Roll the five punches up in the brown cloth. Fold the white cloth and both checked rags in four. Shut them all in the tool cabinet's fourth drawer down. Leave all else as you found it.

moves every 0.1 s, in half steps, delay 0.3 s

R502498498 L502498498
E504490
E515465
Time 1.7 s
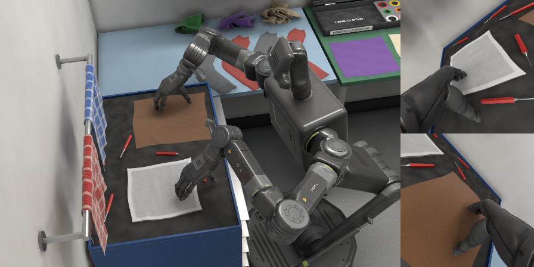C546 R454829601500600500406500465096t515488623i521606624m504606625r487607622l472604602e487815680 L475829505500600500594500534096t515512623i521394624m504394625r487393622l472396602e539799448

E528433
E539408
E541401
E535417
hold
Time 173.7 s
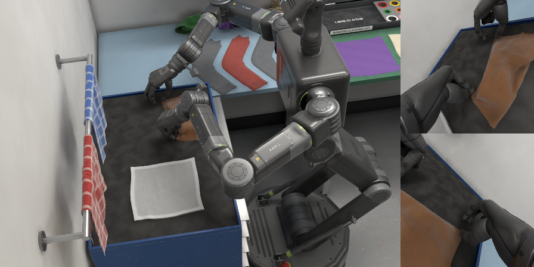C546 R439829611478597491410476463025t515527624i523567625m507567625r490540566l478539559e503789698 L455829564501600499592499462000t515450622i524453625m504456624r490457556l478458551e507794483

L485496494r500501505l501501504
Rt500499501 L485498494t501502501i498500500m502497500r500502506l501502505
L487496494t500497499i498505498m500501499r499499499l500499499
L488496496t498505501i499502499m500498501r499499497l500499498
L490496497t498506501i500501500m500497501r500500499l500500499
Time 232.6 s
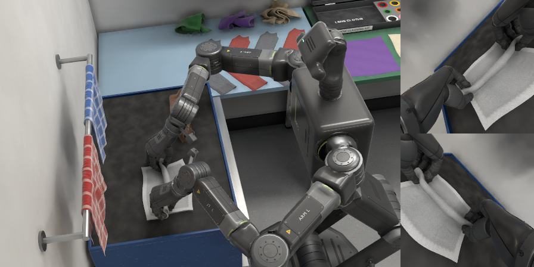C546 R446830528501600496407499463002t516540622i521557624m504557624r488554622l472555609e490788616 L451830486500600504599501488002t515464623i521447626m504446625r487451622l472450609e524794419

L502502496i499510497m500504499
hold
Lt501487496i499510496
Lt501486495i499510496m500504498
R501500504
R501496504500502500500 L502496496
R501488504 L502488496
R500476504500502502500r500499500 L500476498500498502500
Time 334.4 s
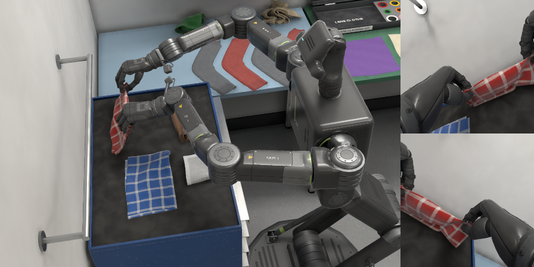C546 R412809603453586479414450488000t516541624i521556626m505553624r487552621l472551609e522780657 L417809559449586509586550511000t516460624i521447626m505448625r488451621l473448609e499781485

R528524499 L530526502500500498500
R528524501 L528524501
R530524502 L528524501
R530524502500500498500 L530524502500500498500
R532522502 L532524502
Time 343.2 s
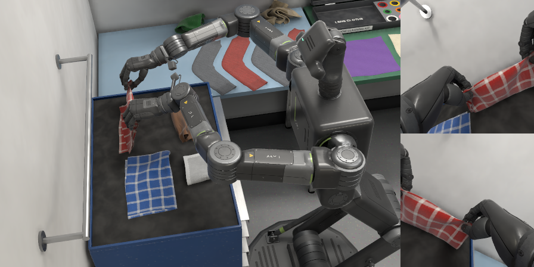C546 R416807603454586478414451489000t516541624i521556626m505553624r487552621l472551609e525780659 L423806559450586509586549512000t516460624i521447626m505448625r488451621l473448609e498778483

R524520501 L522520501e500506500
R522518501 L522520501e500506500
R522520501 L522520501
R522520501 L522522501
R524520501 L522522501e500526504
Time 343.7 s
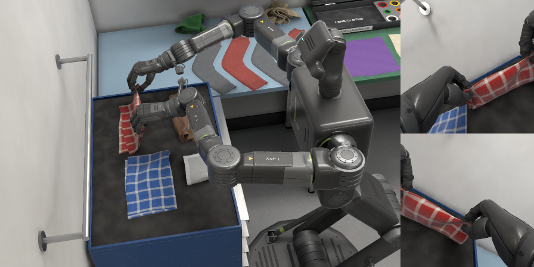C546 R421812604453586478414450489000t516541624i521556626m505553624r487552621l472551609e530782661 L428812560449586509586550512000t516460624i521447626m505448625r488451621l473448609e498780482

R524520501 L522522501e502532498
R522520501 L522520501e502532500
R522520501 L522520501
R522520501 L522522501
R524520501500500498500 L522520501
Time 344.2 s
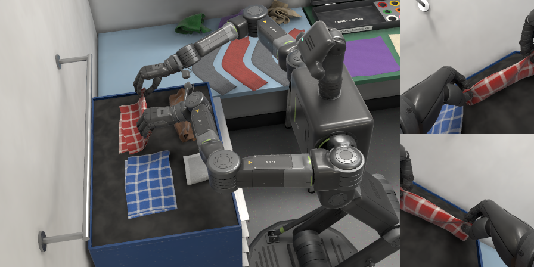C546 R426817605453586478414450489000t516541624i521556626m505553624r487552621l472551609e534784663 L432817561449586509586549512000t516460624i521447626m505448625r488451621l473448609e498785481

R524518501 L522520501500500498500
R524520501 L522520501
R522518501500500496500 L522520501500500496500
R520516500 L522516501
R518514500 L518514500e504520502
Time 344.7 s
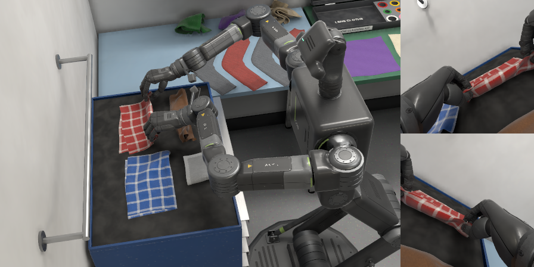C546 R432823606454586478414451489000t516541624i521556626m505553624r487552621l472551609e538784665 L437823561450586509586549512000t516460624i521447626m505448625r488451621l473448609e499790481

R514510500500500498500 L514510500500500498500e504524502
R510506499 L510506499e504524502
R506502499 L506502499
R504500499
hold
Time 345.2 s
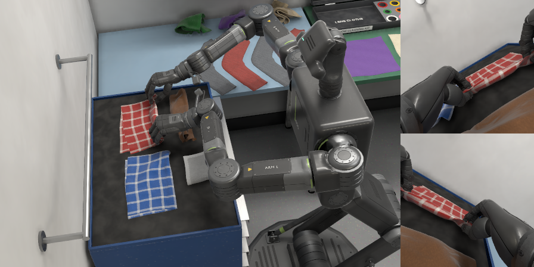C546 R435827606455587478413452489000t516541624i521556626m505553624r487552621l472551609e540785666 L441827562452587509587547512000t516460624i521447626m505448625r488451621l473448609e499794481

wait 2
R504496500t500512495i499493497m500498499r500501500l500502501 L504496497t501488495i499508497m500502499r500498501l499499500
R506494503t499500499i500502499m499507501r500509501l498509501 L507494495t500500498i499497499m499493500r500490501l498490501
R508492503502498498500t499486501i500513500m500514501r500518501l499516501 L509494493500500498500t499514500i500485500m500487500r500482501l499485501
R508494503t499480501i500516500m500514500r501514500l500517500 L509494493t500519501i500483500m500483500r500480501l499484500
R506494503m500512500r500510500 L509494493i500485501m500486501r500487500l499487499
R506494503r500506500l501508499 L507494493i500493500r500493500l501492499
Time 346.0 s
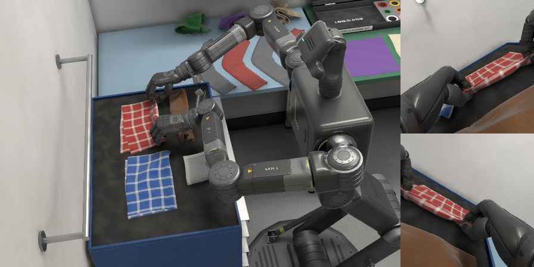C546 R436828607456587478412453489000t516541623i521557625m504555625r487555621l472554610e541785666 L442828562452587509588547512000t515460623i521446625m504446625r488447621l472445610e499796481

R506494503l501505499 L507494493
R506494503500500498500 L507494495500500498500r500499500
L506496497l500499500
R504496500
hold
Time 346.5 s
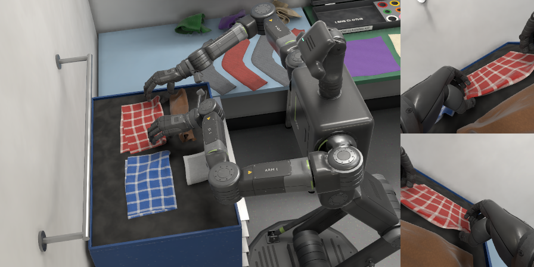C546 R437827608457588479412454488035t515522624i521572625m504572625r488572622l472574609e542784666 L444827560453588509588546512036t515478624i521428626m504428625r488427622l472426609e499795479

hold
hold
R504490500 L505488495
R505482505500500498500 L509476489500500498500
R509470509 L514462482500502496500
R512462514500498496500 L517456476501504494500
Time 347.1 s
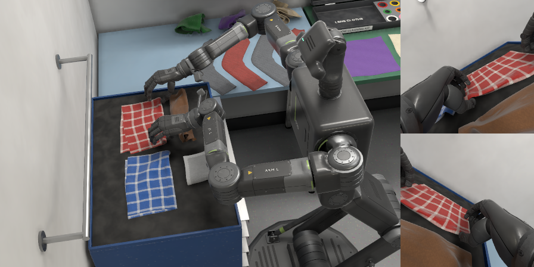C546 R438826608458588479412455488036t515521624i521572625m504572625r488573622l473575609e543784666 L444827560454588509588545512036t515479624i521428625m504428625r488427622l472425609e499795479

R512458516502494496500 L514454467499508496500
R510458517504488497500 L513458461495510495500
R510460517508484497500 L509462457493514495500e500468452
R510460517510480497500 L508464455491516495500
R510462517510478497500 L506466450491516495500
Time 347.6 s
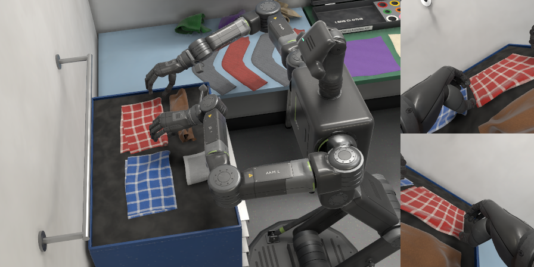C546 R440819612461589479411457485036t515521624i521572625m504572625r488573622l473575609e546782667 L447818555457590510590543508036t515479624i521428625m504428625r488427622l472425609e499792474

R508462515510476497500 L506468450493516495500
R508464515510476497500 L506468452493518495500
R508462515510476499500 L506468452493518495500
R508468513510478499500 L505470458493516495500
R509472511508482499500 L505474462493512495500
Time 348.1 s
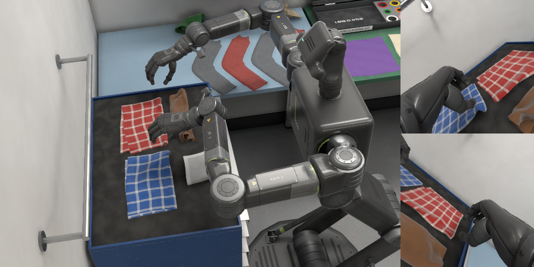C546 R442811616467592480414461467036t515521624i521572625m504572625r488573622l473575609e548781668 L448810544462592509592539494036t515479624i521428625m504428625r488427622l472425609e500786460

R507478507506486499500 L506480470494510497500e509480475
R505482505504490499500 L505484478496506498500
hold
R502496500502498500500 L503496494500502500500
hold
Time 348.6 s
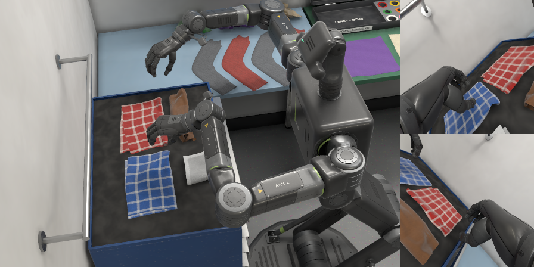C546 R443804619470594481420465451036t515521624i521572625m504572625r488573622l473575609e548781668 L449804535466594508592535481036t515479624i521428625m504428625r488427622l472425609e503781450

hold
hold
L497502508500498496500
L490508517501496494500
L480514530499492490500
L475520537500492486500
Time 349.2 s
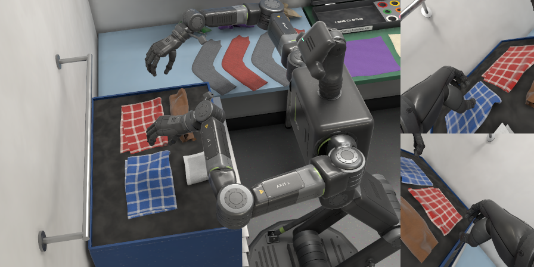C546 R443804620471594481421465450036t515521624i521572625m504572625r488573622l473575609e547780668 L450804534466594508592535480036t515479624i521428625m504428625r488427622l472425609e504780448

L473522541500490484500
L473522541502490484500
L473522541502490486500
L473522541502490486500e492498564
L473522541502490486500e494494568
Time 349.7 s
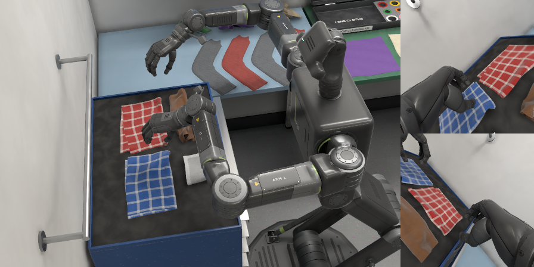C546 R443804620471594481421465450036t515521624i521572625m504572625r488573622l473575609e547780668 L445808542475597506595526485036t515479624i521428625m504428625r488427622l472425609e500781458

L471520543502490486500e495486572
L471522543500490486500e499482572
L473524541500490486500e503476573
L475528535502492486500e503482571
L478532532501494488500e506498567
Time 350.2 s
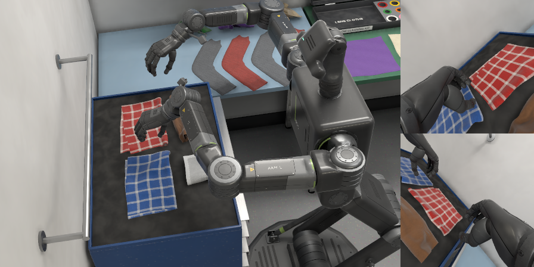C546 R443804620471594482421466450036t515521624i521572625m504572625r488573622l473575609e547780668 L438814552487599505599513493036t515479624i521428625m504428625r488427622l472425609e498781474

L481536522501496492500e505512555
L486532514501498494500
L491526507
L496520503500500498500
L500510500
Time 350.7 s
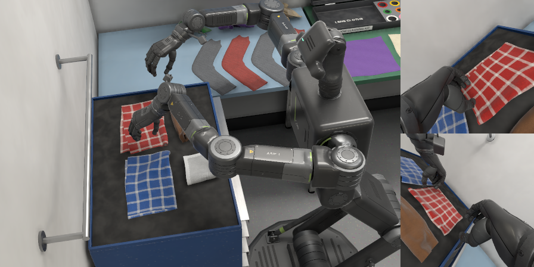C546 R443804620471594481421466450036t515521624i521572625m504572625r488573622l473575609e547780668 L432821561498600505600502499036t515479624i521428625m504428625r488427622l472425609e499778490

hold
hold
hold
L502498498
L502500498
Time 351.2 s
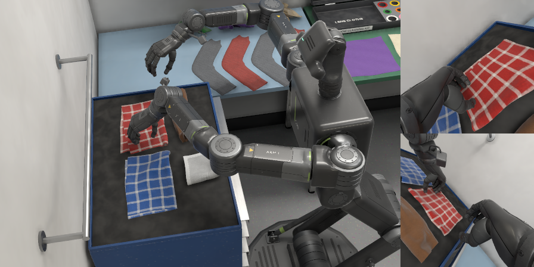C546 R443804620471594481421465450036t515521624i521572625m504572625r488573622l473575609e547780668 L430827562500600505600500500036t515479624i521428625m504428625r488427622l472425609e500781493

L502502498
L502502498
L502502498
L502502498
L504502499
L504502499
L502502498
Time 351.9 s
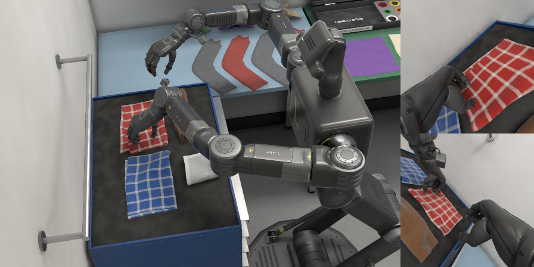C546 R443804620471594481421465450036t515521624i521572625m504572625r488573622l473575609e547780668 L430828562500600505600500500036t515479624i521428625m504428625r488427622l472425609e500781493

L502502496
L502502496
L502502498
L502502498
L502502498
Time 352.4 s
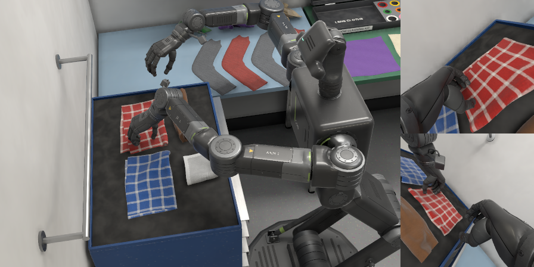C546 R443804620471594481421465450036t515521624i521572625m504572625r488573622l473575609e547780668 L430829563500600505600500500036t515479624i521428625m504428625r488427622l472425609e500782493

L502502498
L502502498
L504502499
hold
L502498498
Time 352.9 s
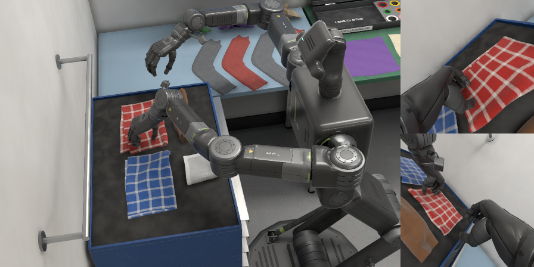C546 R443804620471594481421465450036t515521624i521572625m504572625r488573622l473575609e547780668 L430830562500600505600500500036t515479624i521428625m504428625r488427622l472425609e500783493

hold
hold
hold
hold
hold
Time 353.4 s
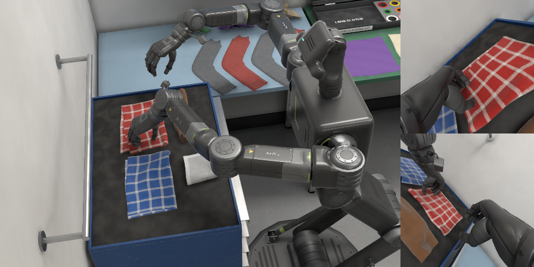C546 R443804620471594481421465450036t515521624i521572625m504572625r488573622l473575609e547780668 L430830562500600505600500500036t515479624i521427625m504428625r488427622l472425609e500783493

L498498498m500499500
L494498499
L492498499
L492498499
L492496499
L492496501
L492498501
L490498499
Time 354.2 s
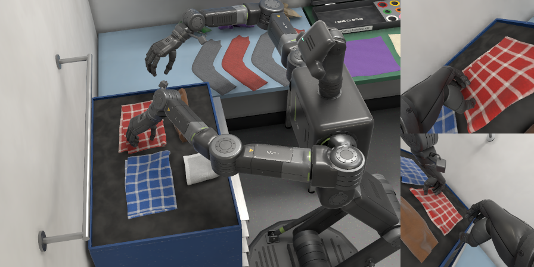C546 R443804620471594481421465450036t515521624i521572625m504572625r488573622l473575609e547780668 L428830563500600505600500500036t515479624i521428625m504428625r488427622l472425609e500783495

L492498499
L492496499
L492498499
L492498499
L496498500
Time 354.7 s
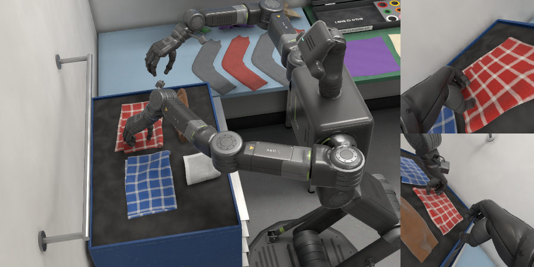C546 R443804620471594481421465450036t515521624i521572625m504572625r488573622l473575609e547780668 L426830563500600505600500500036t515479624i521428625m504428625r488427622l472425609e501783498

hold
hold
hold
L502484496
L505468495
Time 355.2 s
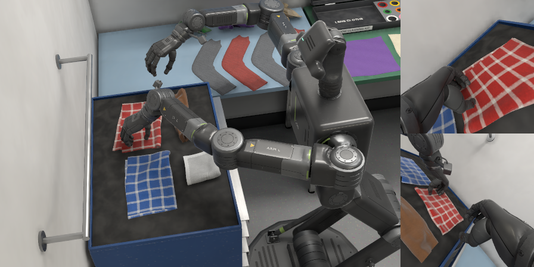C546 R443804620471594481421465450036t515521624i521572625m504572625r488573622l473575609e547780668 L424830563500600505600500500036t515479624i521428625m504427625r488427622l472425609e502783501

L510450487502502502500
L517442480
L526448465501504506500
L538458454499506508500
L545472445499506510500e490484404
L547476443501506508500
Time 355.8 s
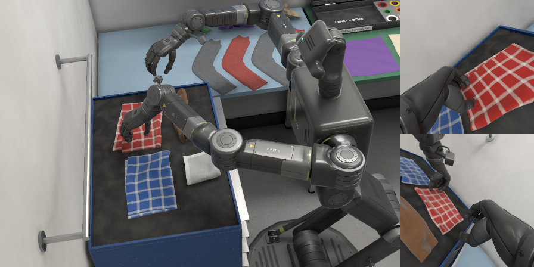C546 R443804620471594481421465450036t515521624i521572625m504572625r488573622l473575609e547780668 L424824562499600506600501499037t515479624i521428625m504427625r488427622l472425609e500780496

L547478443501506508500
L547478443501508508500
L547478445501508508500
L547480443501506508500
L547478443501506510500e515490429
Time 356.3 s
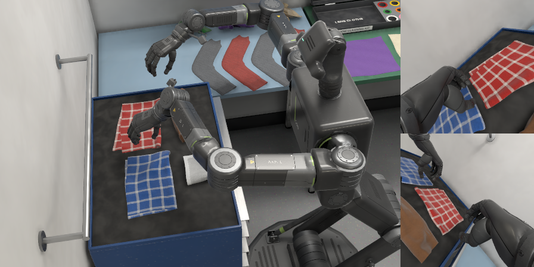C546 R443804620471594481421465450036t515521624i521572625m504572625r488573622l473575609e547780668 L434815550492599506599509494037t515479624i521428625m504427625r488427622l472425609e498776474

L547478443499506510500e519488430
L547478443499506508500e520490434
L545478445501506508500e524490434
L545478445501506508500e526496437
L547478445501508510500e530496437
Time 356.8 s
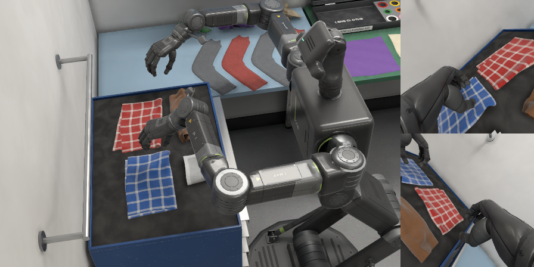C546 R443804620471594481421465450036t515521624i521572625m504572625r488573622l473575609e547780668 L445810537484598507598517489037t515479624i521428625m504427625r488427622l472425609e502775454

L547482443499506508500e532498437
L547478445501506510500e536494438
L545478445501506510500
L547478445501508510500
L547478443499506508500
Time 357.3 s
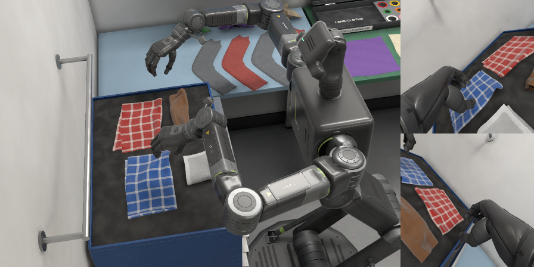C546 R443804620471594481421465450036t515521624i521572625m504572625r488573622l473575609e547780668 L454806525477597508596524484037t515479624i521428625m504427625r488427622l472425609e509774438

L547478443499506508500
L545478443501506508500
L545480443501506510500
L545480443501506510500e568498440
L545480445501506510500
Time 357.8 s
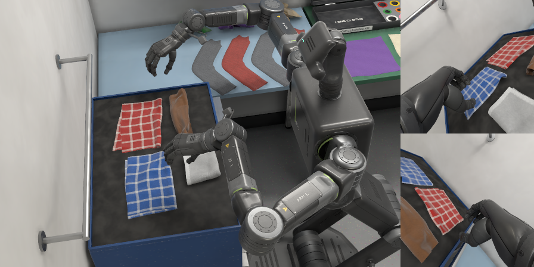C546 R443804620471594481421465450036t515521624i521572625m504572625r488573622l473575609e547781668 L466801510469594510592533479037t515479624i521428625m504427625r488427622l472425609e519773422

L540480451501506508500
L535484458499506506500
L526488467500504504500
L519492474
L510496485500502502500
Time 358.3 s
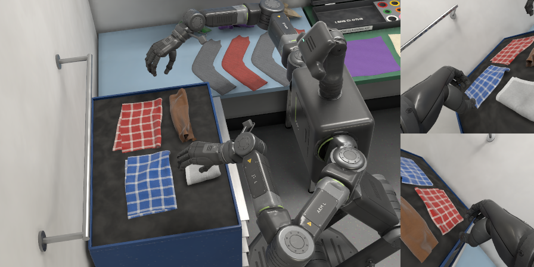C546 R443804620471594481421465450036t515521624i521572625m504572625r488573622l473575609e547780668 L476796498461591512588541475037t515479624i521428625m504427625r488427622l472425609e536774409

hold
L500498498
hold
hold
hold
